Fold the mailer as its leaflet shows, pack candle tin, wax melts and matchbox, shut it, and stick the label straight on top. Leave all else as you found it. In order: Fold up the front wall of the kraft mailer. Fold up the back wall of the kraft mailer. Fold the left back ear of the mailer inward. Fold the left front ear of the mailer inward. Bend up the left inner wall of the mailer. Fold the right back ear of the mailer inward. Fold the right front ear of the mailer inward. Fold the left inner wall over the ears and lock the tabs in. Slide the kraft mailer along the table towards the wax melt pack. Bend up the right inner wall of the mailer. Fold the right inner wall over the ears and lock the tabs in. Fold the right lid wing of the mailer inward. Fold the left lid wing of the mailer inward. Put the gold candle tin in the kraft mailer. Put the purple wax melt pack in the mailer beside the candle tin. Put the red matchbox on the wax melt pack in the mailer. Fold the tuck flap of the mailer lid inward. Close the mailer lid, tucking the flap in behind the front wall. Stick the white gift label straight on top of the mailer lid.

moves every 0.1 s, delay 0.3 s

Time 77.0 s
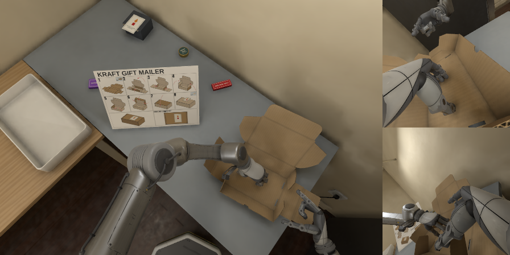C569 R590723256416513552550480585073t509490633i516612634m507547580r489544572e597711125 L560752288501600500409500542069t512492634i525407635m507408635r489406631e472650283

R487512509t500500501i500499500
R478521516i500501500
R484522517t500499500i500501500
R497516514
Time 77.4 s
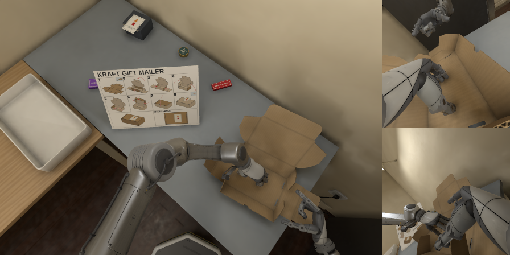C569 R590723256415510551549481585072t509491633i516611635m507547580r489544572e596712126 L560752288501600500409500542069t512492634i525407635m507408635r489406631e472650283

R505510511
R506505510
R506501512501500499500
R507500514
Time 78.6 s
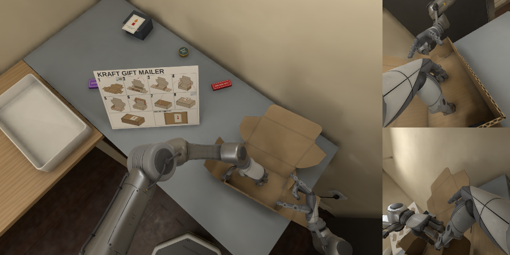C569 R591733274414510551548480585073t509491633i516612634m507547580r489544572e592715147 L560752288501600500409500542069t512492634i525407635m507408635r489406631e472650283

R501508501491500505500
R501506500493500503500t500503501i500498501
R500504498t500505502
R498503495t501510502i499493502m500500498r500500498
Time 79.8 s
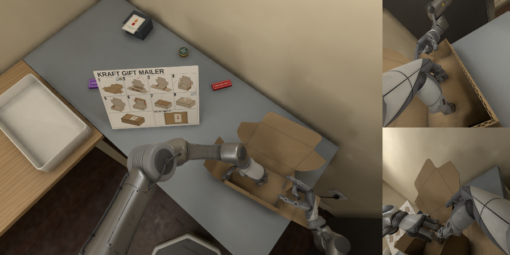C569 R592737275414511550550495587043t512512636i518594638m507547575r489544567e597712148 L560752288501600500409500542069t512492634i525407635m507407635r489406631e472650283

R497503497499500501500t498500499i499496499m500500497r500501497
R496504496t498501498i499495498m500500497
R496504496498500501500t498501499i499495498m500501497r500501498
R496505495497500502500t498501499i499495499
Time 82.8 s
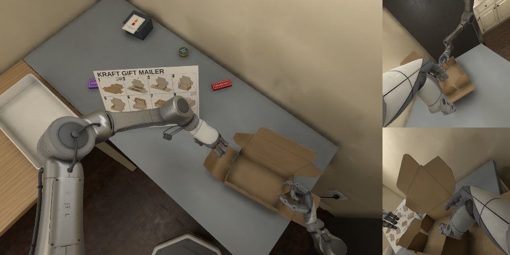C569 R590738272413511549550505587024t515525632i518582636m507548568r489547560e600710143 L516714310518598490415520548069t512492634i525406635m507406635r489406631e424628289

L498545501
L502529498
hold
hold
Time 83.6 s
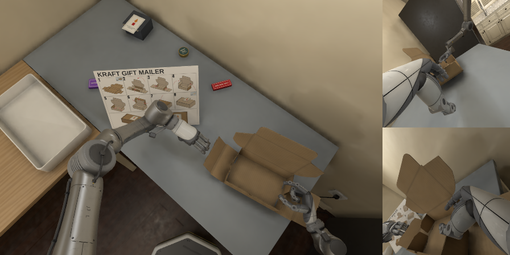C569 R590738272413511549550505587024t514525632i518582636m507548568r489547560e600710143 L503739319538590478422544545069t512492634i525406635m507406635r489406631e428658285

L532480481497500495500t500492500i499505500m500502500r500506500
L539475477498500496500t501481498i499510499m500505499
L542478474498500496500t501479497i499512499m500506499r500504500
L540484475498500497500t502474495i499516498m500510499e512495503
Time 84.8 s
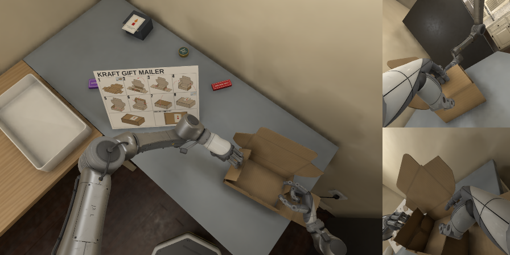C569 R590738272413511549549505587025t514525632i518582636m507548568r489547560e601710143 L536729300546585473427553542049t513482634i525417635m507416636r489415631e436655287

R498507497497500503500 L504515496506500509500i500501501m500499501
L502510498504500506500i500501500
hold
R499506498499500501500
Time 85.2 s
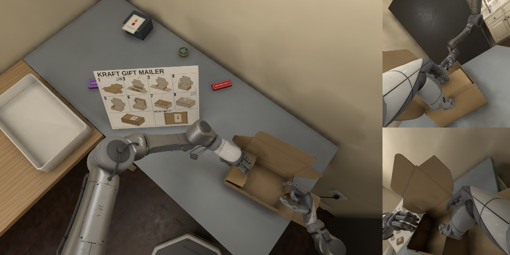C569 R590738271413511548549510586024t514524632i519580636m507548567r489547560e603709142 L544734295536591479421541545050t513482634i525415635m506417635r489416631e443653287

hold
hold
hold
L502503498505500509500t500498500i500501500m500502500r500502500
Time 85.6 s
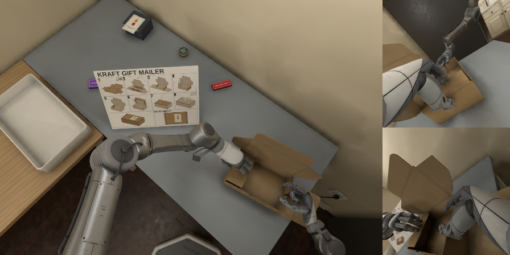C569 R590738271413511548549512586023t514524632i519579636m507548567r489547560e603708142 L544737295531593482419536547050t513482634i525416635m506416635r489416631e445652288

L503507497510500518500t500494499i500502500r500505500
L504507498512500520500t501490498i500505499m500503499r500505500
L502507500510500518500t500493499i500503500
L501507500508500514500t500494500i500503500m500503500r500503500
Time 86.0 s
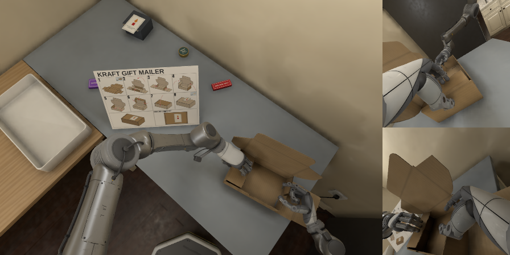C569 R590738271413511548549512586024t514524632i519579636m507548567r489547560e604708142 L544738295524596486417527548048t513481634i525417635m506417635r489417631e446650288

L500508501507500512500t500496500m500503500
L499508501505500509500t500496500i500503500m500503500r500503500
L498507501504500506500t500496500i500504500m500503500r500503500
L498508501505500507500t499496500m500503500r500503500
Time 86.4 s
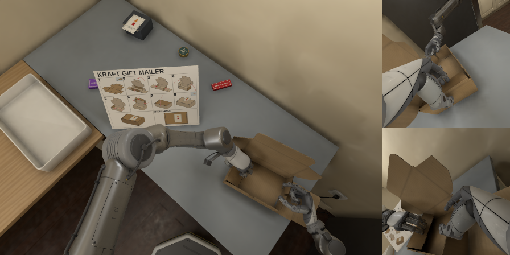C569 R590738271413511548549512586024t514524632i519579636m507548567r489547560e604708142 L544740295503600498413503550040t514476634i525420635m506419635r489421631e459638289

L498508501506500509500t500496499m500503500r500503500
L499508502504500507500t500496499i500503500m500503500r500503500
L498506502t500496499r500503500
L497505502t500497500m500502500
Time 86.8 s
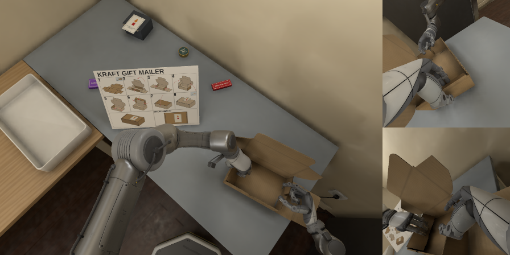C569 R590738271413511548549512586024t514523632i519579636m507548567r489547560e604708142 L543744296490599506414488549031t515471634i525424635m506423635r489426631e467634288

L495505503499500499500t500497500i499502500m500502500r500501500
L496506503499500498500t499498500
L496506502499500498500t499499500
L497505502t499499500
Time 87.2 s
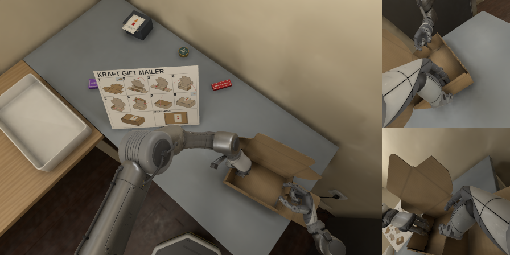C569 R590738271413511548549512586024t514523632i519579636m507548568r489547560e604708142 L543746297485599509414483549027t516468633i525426635m506425635r489428631e471633286

Lt499499500
Lt499500500
hold
hold
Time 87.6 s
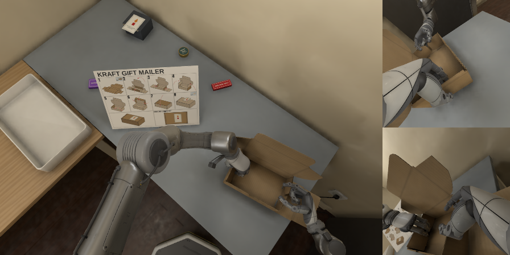C569 R590738271413511548549512586024t514523632i519579636m507548568r489547560e604708142 L542747297488599507414486549024t516467633i524426635m506426635r489428631e469635287

hold
hold
hold
hold
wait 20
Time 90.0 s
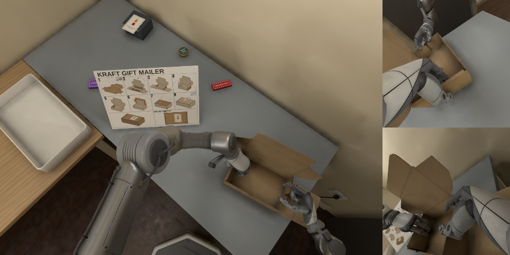C569 R590738271413511548549512586024t514523632i519579636m507548568r489547560e604708142 L542747297488599507414486549024t516467633i524426635m506426635r489428631e469635287

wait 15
L502500497500500502500
L505499494501500503500t499501500r499500500
L504501494t499505500i500499500m500498500r500497500
L502504497501500501500t499505500i501497500r500495500
L500507499t499504500i501496500m500497500r500495500
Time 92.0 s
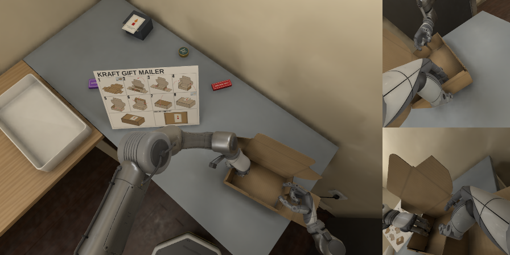C569 R590738271413511548549512586024t514523632i519579636m507548567r489547560e604708142 L543747297486599508414484549025t516468634i524427635m506426635r489428631e470635287

L500507500
L499507500m500499501
L499506500t500498500i500499500m500499500r500502500
L498503501t501495500m500499500r500505500
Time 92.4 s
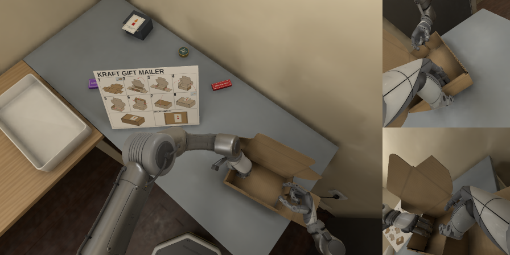C569 R590738271413511548549512586024t514523632i519579636m507548567r489547560e604708142 L543749296485598509415482549035t514475634i525423635m506424635r489423631e473635286

L498501502r500501500
L497501502t500495499i499503500m500502500r500501500
L497500503t501484496i499511498m500506499r500503499
L496500503t502473491i498518496m500509498r500505499
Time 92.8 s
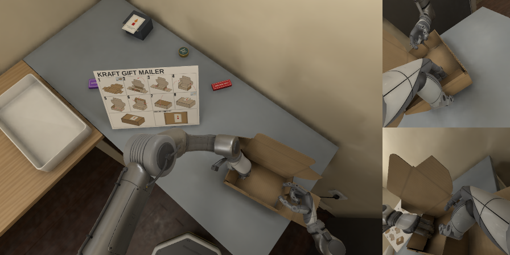C569 R590738271413511548549512586024t514523632i519579636m507548567r489547560e604708142 L543751296485598509415483549035t515474634i525423635m507422635r489424631e473637285

L496500503t502472490i498519495m500508498r500507498
L496499503t502473490i498521495m500507498
L495499504t502474491i498519496r500508498
L495499504t502474491
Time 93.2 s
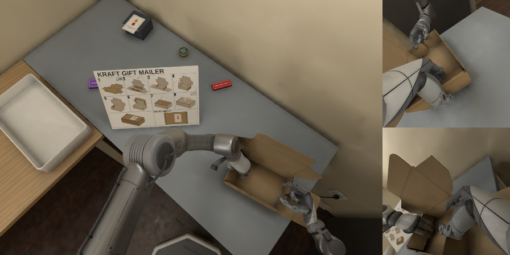C569 R590738271413511548549512586024t514523632i519579636m507548567r489547560e604708142 L543751296485598509415483549028t515469633i525423635m507427634r489423632e473637286

L496499503t501474491
Lt501474491
Lt501474491
Lt501474491
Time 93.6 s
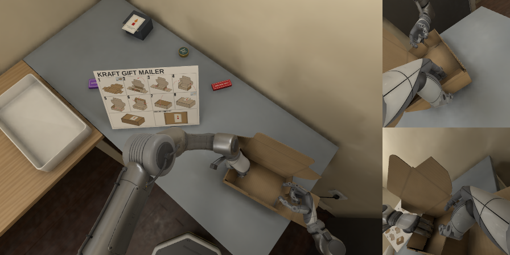C569 R590738271413511548549512586025t514522632i519579636m507549568r489547560e604708142 L542751297484598509415482549025t516468633i525424635m507429634r489423631e472637286

Lt501474491
Lt501474491
Lt501474491
Lt500480493i499514497m500503499r500506499
L498499501t500493498i500505499m500501499r500502500
L500498500500500499500t500501500i500500501m500499500r500499500
L502497498i500499500
R498506498 L503495497
L503491497499500497500t500499500i500499500m500499500r500499500
L503487498498500495500t500499499i500498500m500497500r500497500
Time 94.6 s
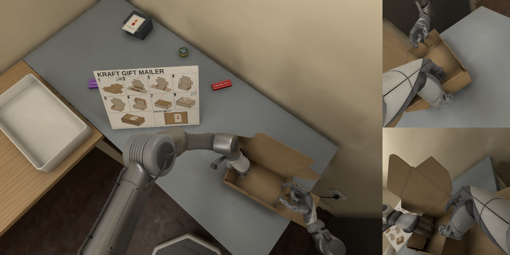C569 R590738271413511548549512586026t514522632i519579636m507549568r489547560e604708142 L542751297484598509415481549027t515469633i525424634m507428634r489422632e473637286

L501485499496500493500t500500499i500496500m500496500r500495500
L499484500494500490500t501496499i499499500m500499500r500499500
L497484501492500488500t500498500i500499501m500499501r500503500
L495484502492500487500t501493499i500505500m500501500r500502499
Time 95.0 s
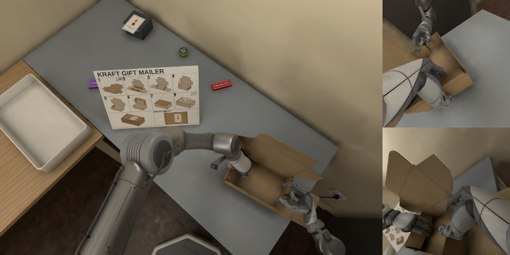C569 R590738271413511548549512586025t514522632i519579636m507548567r489547560e604708142 L543747296487599508414485550035t514475634i525421635m507426634r488421632e471635286

L495489503495500491500t502484497i499511499m499504499r500503499
L497495502497500495500t503472494i499517497m499507498r500504499
Lt504463489i499521496m500510497
Lt505462489m500510497
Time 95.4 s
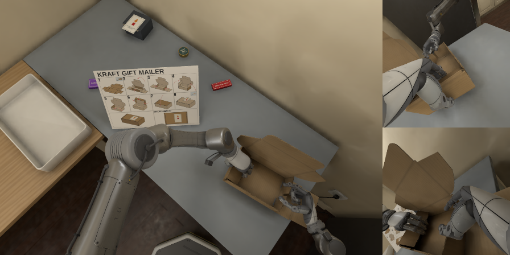C569 R590738271413511548549512586025t514522632i519579636m507548568r489547560e604708142 L544742296500600500414500550044t514479634i525415636m507422635r488417632e459638289

Lt505463490
L499497499t504464490i498519497
L499498499t503473494i499514498m500506499r500504499
L499505499499501498500t501490499i500505500m500502500r500501500
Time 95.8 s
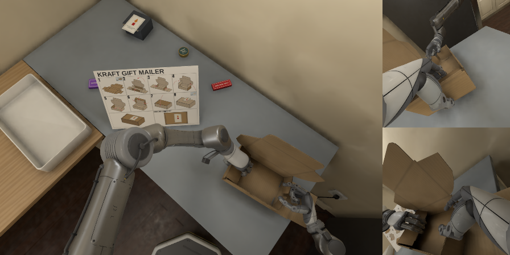C569 R590739271413511548549512586026t514522632i519579636m507549568r489547560e603708142 L543740296504600497414505550044t513480634i525417635m507423635r488415632e457639289

L499512499t500499500i501500500m500501500r500499500
L499515499498500495500t500500499i500499500m500499500
L499515499496500492500t500498500i500499500m500499500r500499500
L497511500494500489500t501497500
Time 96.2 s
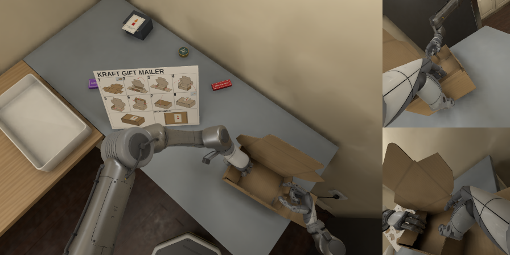C569 R590739271413511548549512586026t514522632i519579636m507549568r489547560e603708142 L543741296503600498414504550045t513481634i525417635m507423635r488416632e458639289

L497506500492500487500t500499500i500496500m500496500r500496500
L496502500491500486500t500501499i500492500m500491500r500493500
L495501500491500485500t500498499i500495500m500493500r500497500
L493501502491500485500t500499500i500494500m500493500r500496500
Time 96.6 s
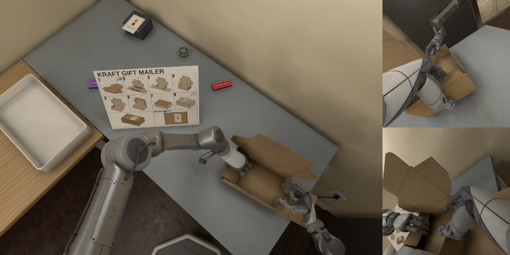C569 R590738271413511547549512587026t514522632i519579636m507549568r489547560e603708142 L543746296512599493414514550051t513486634i525415635m507422635r488415632e454648288

L491501503491500485500t500499500m500495500
L491500503491500485500t500503500i499493500m500493500r500494499
L490499504492500485500t500501500i500498500m500497500r501497499
L488498506492500486500t499504500i500496500m500495500r501495500
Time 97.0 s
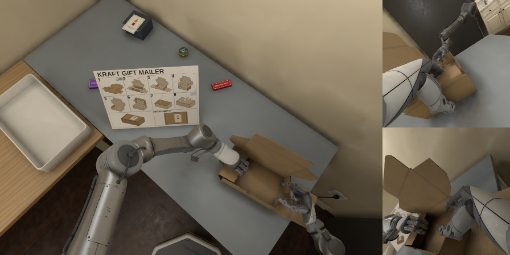C569 R589738271413511547549512587026t514522632i519579636m507549568r489547560e603708142 L542746297532593481420537547061t512489634i525408635m507414635r488410632e446660285

L486496506492500487500t500502500i500499500m500498500r500498500
L485492507493500489500t499505500i500495500m500494500r500495500
L484489507495500491500t499507500i500492500m500493500r500493500
L484488507496500493500t499508500i500490500m500492500r500492500
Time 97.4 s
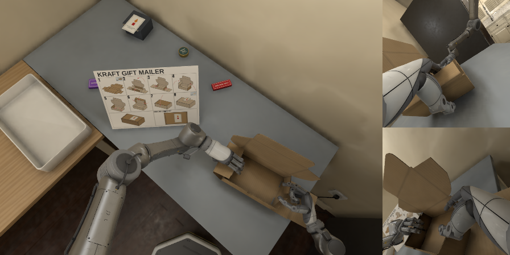C569 R590738271413511548549512587026t514521632i519579636m507549568r489547560e603708142 L539745298550582471430558541069t512490634i525402635m507408635r489404631e444671281

L486488507497500495500r500496500
L491492505498500497500i500499500m500497500
Li500504500
Li500505500
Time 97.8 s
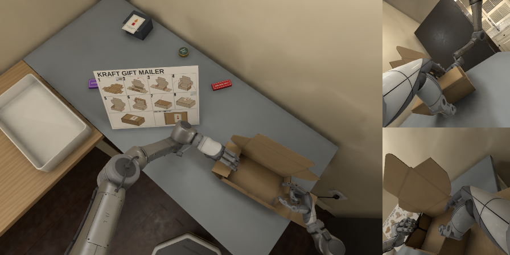C569 R590738271413511548549512587026t514521632i519579636m507549568r489547560e603708142 L533741301560572465438570536085t511498634i525392635m507400635r489396631e442675278

hold
L500498499t500503500i500500501m500498500r500498500
L501494499r500499500
L502490499500501500500t500502500m500499500
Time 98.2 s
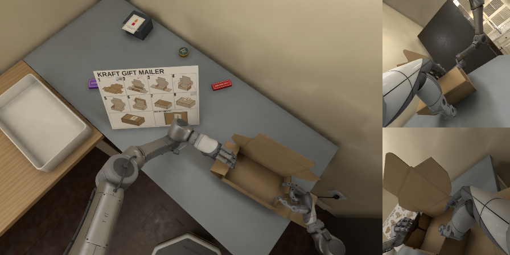C569 R590738271413511548549512587026t514521632i519579636m507549568r489547560e603708142 L531739303562569464440572535089t510500634i525393635m507397635r489395631e441675278

R498505498 L505488497499501499500t500503500i500498500m500497500r500498500
L506488496
R497505499 L508489494499500498500t499504500i500497499m500496500r500496500
R497505499 L509490494499500498500t500502500i500499500r500498500
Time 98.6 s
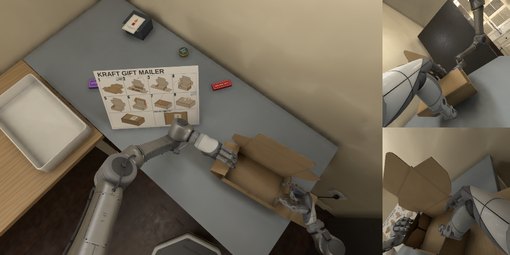C569 R590738271413511548549512586026t514521632i519579636m507549568r489547560e603708142 L531737302562569463440572535093t510503634i525393636m507395635r489394631e440674279

R497505499 L510493493498500498500t500502500i500499500m500497500r500497500
R497505499 L510494493498500498500
R496505499 L510496492499500498500
R496505499 L510497493t500498501m500502500r500502500e506498501
